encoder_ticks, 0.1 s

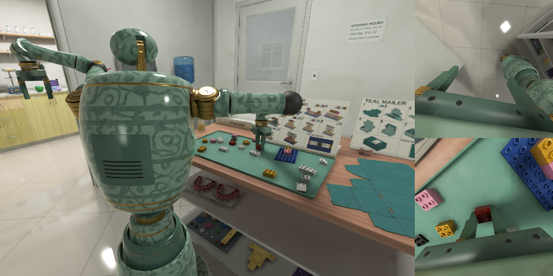R joints 127 91 -131 105 -121 89 47, 394 -513 26, 0 -1 -100, -85 -53 1, 30. L joints 124 12 63 99 13 136 8, 252 580 335, 0 0 -100, 0 -100 0, 110. Torso joints 245. Base. Camera -642 -295 453, 94 7 -34, 7 -100 -2
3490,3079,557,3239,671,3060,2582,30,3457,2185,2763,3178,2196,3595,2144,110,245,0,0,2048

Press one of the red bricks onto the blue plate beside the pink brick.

3499,3088,574,3248,658,3095,2567,20,3457,2186,2763,3178,2196,3595,2143,110,245,0,0,2048
